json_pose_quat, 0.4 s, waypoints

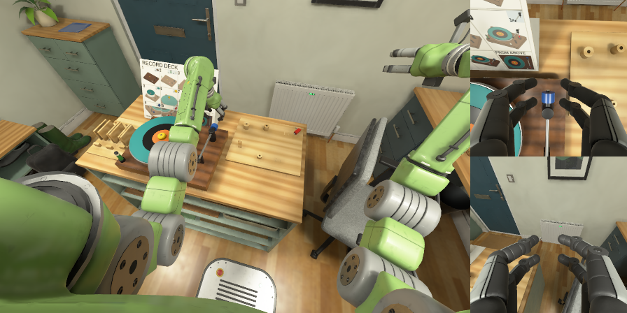R 727 -304 451, 87 20 -45, 22 -98 0, 30, tips 18 -23 147, 18 23 147, -18 23 147, -18 -23 147. L 682 268 171, 31 0 -95, -1 -100 0, 36, tips 19 26 147, 18 -26 147, -18 -27 147, -18 27 146. Base. Head 15 54. Camera 106 18 706, 57 15 -81, 26 -97 0
{"right": {"position": [0.727, -0.304, 0.451], "rotation": [0.058, -0.847, -0.095, -0.520], "gripper": 0.030, "thumb": [0.018, -0.023, 0.147], "index": [0.018, 0.023, 0.147], "middle": [-0.018, 0.023, 0.147], "ring": [-0.018, -0.023, 0.147]}, "left": {"position": [0.682, 0.268, 0.171], "rotation": [0.000, 0.988, -0.004, 0.156], "gripper": 0.036, "thumb": [0.019, 0.026, 0.147], "index": [0.018, -0.026, 0.147], "middle": [-0.018, -0.027, 0.147], "ring": [-0.018, 0.027, 0.146]}, "base": [0.000, 0.000, 0.000], "head": [0.260, 0.942]}

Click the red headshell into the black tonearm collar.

{"right": {"index": [0.018, 0.023, 0.146], "middle": [-0.018, 0.023, 0.146]}, "left": {"position": [0.683, 0.268, 0.177], "rotation": [0.000, 0.988, -0.004, 0.155], "gripper": 0.015, "thumb": [0.019, 0.013, 0.143], "index": [0.018, -0.009, 0.142], "middle": [-0.018, -0.010, 0.142], "ring": [-0.018, 0.010, 0.142]}}
